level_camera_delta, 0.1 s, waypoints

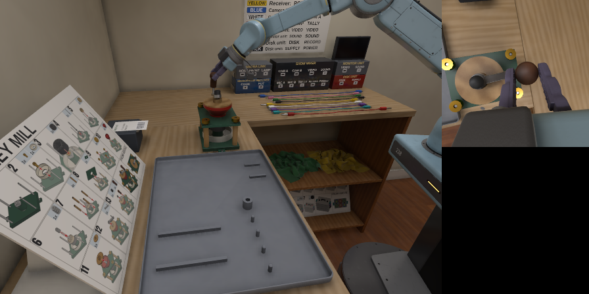R -18 233 901, -67 73 10, -14 -26 96, 30. Camera 451, 0 50 86, 100 0 0

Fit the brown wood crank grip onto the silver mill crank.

R499498505487499497497
